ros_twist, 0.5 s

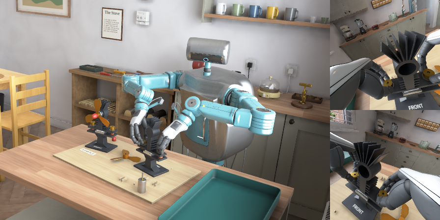R 548 118 126, -14 39 -91, 95 32 0, 19, tips 16 30 124, 21 61 125, 4 67 125. L 525 230 127, 16 -31 -94, -89 -45 0, 16, tips 16 -31 124, 21 -63 126, 4 -61 124. Base. Camera 1312 1338 707, -55 -78 -29, -83 56 7

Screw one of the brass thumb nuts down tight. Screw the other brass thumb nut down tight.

right_twist: {linear: {x: 0.020, y: 0.015, z: 0.000}, angular: {x: 0.00, y: 0.01, z: 0.21}}
right_gripper: {position: 0.005}
right_thumb: {thumb_x: 0.000, thumb_y: -0.029, thumb_z: 0.010}
right_index: {index_x: 0.000, index_y: 0.016, index_z: 0.005}
right_middle: {middle_x: -0.002, middle_y: 0.010, middle_z: 0.004}
left_twist: {linear: {x: -0.005, y: 0.009, z: 0.002}, angular: {x: 0.00, y: 0.00, z: 0.22}}
left_gripper: {position: 0.002}
left_thumb: {thumb_x: -0.006, thumb_y: 0.038, thumb_z: 0.013}
left_index: {index_x: 0.002, index_y: -0.029, index_z: 0.010}
left_middle: {middle_x: 0.000, middle_y: 0.000, middle_z: 0.000}
cmd_vel: {linear: {x: 0.000, y: 0.000}, angular: {z: 0.000}}
